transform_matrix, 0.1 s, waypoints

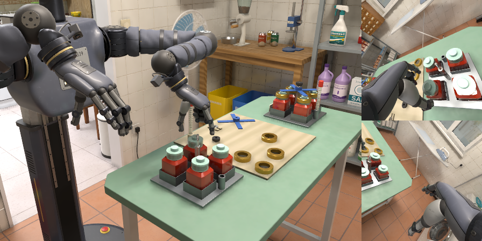R 490 -225 287, 1 0 -100, 94 34 0, 96, tips 15 -12 123, 21 106 124, 4 106 125, -13 107 122, -28 104 102. L 485 137 135, 0 0 -100, -95 -30 0, 54, tips 17 -2 124, 15 -98 125, 6 -44 74, -9 -40 66, -21 -39 60. Base. Camera 990 -634 557, -54 74 -39, 81 59 -1
right matrix: -0.339 0.941 0.005 0.490 0.941 0.339 -0.001 -0.225 -0.003 0.005 -1.000 0.287; gripper: 0.096; thumb: 0.015 -0.012 0.123; index: 0.021 0.106 0.124; middle: 0.004 0.106 0.125; ring: -0.013 0.107 0.122; little: -0.028 0.104 0.102
left matrix: 0.299 -0.954 0.003 0.485 -0.954 -0.299 -0.001 0.137 0.002 -0.002 -1.000 0.135; gripper: 0.054; thumb: 0.017 -0.002 0.124; index: 0.015 -0.098 0.125; middle: 0.006 -0.044 0.074; ring: -0.009 -0.040 0.066; little: -0.021 -0.039 0.060
base: 0.000 0.000 0.000

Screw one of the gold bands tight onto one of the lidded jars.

right matrix: -0.339 0.941 0.005 0.489 0.941 0.339 -0.001 -0.225 -0.003 0.005 -1.000 0.287
left matrix: 0.314 -0.950 0.000 0.485 -0.950 -0.314 -0.006 0.137 0.006 0.002 -1.000 0.135; gripper: 0.071; thumb: 0.016 0.012 0.123; index: 0.016 -0.106 0.124; middle: 0.006 -0.043 0.073; ring: -0.010 -0.040 0.066
base: 0.000 0.000 0.001
